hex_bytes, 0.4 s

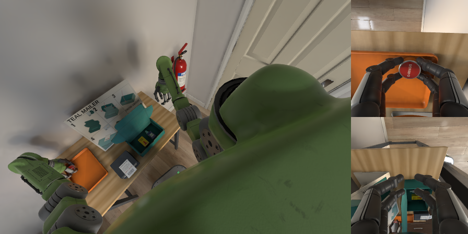R -89 641 489, -13 98 -16, 77 0 -64, 22, tips 18 -19 147, 18 18 147, -18 19 147, -18 -19 147. L -651 800 74, 0 100 0, -77 0 64, 25, tips 19 21 145, 18 -20 145, -18 -21 145, -18 22 145. Base. Camera 820, 0 87 49, 100 0 0

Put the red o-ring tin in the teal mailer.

800800800800800800D3A8008008008008008008008008008008008007FD8027A0800800800EBD8008008008007F0802800800800800800800800800800
